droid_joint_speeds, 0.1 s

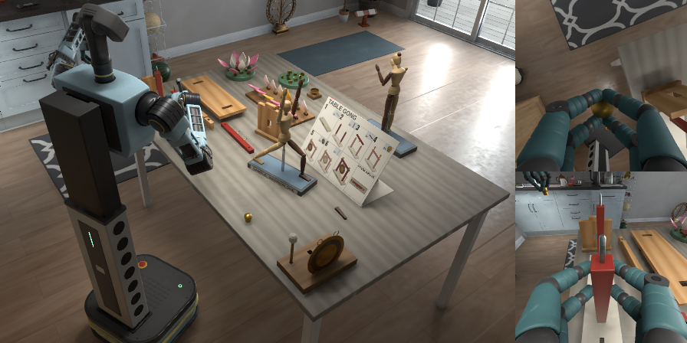R joints 20 9 -40 104 -140 49 -110, 501 115 227, 45 80 -41, 87 -49 1, 17, tips 18 -15 130, 19 18 131, -19 18 130, -19 -16 130. L joints 56 58 -18 53 -135 101 -68, 496 631 272, 10 12 -99, 74 -68 0, 0, tips 19 8 129, 19 -5 130, -19 -4 129, -19 8 130. Torso joints 783. Base. Camera -872 -1168 1266, 67 41 -62, 53 -85 1

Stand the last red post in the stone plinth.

[-0.02, 0.02, 0.00, -0.06, 0.05, -0.07, -0.07, 0.98, 0.000, -0.061, 0.050, 0.000, 0.079, 0.100, 0.000, 0.079, 0.090, 0.000, -0.073, 0.094, 0.00, 0.00, 0.00, 0.00, 0.00, 0.00, 0.00, 1.00, 0.000, 0.000, 0.000, 0.000, 0.000, 0.000, 0.000, 0.000, 0.000, 0.000, 0.000, 0.000, 0.000, 0.000, 0.000, 0.00]
